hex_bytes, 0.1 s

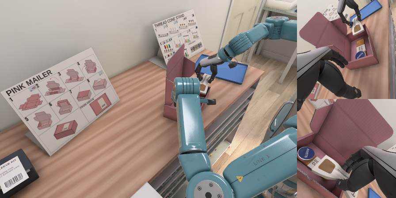R 264 543 770, 1 100 0, -88 0 48, 28, tips 15 22 125, 21 64 126, 4 65 125. L 121 544 553, 0 100 0, 1 0 -100, 73, tips 15 -3 124, 21 -90 125, 4 -90 125. Base. Camera 698, 0 65 76, 100 0 0

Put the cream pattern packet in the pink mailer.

8428958CD800800800BDE8008008008008008008008008008008008008008008003EE800800800800800800800800800800800800
